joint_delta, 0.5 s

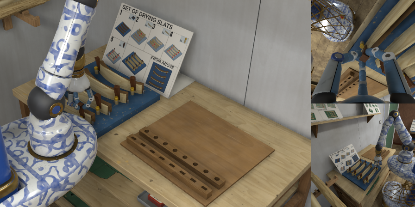R joints 4 28 43 139 -48 25 71, 310 177 116, 2 2 -100, 99 14 2, 14, tips 0 -12 144, 15 7 146, -16 7 146. Torso joints 560. Base. Camera -571 -1032 1240, 59 54 -60, 69 -73 2

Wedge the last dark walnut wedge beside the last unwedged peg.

R498500498500498499502509t500494501i505503500m495503500 B500500500
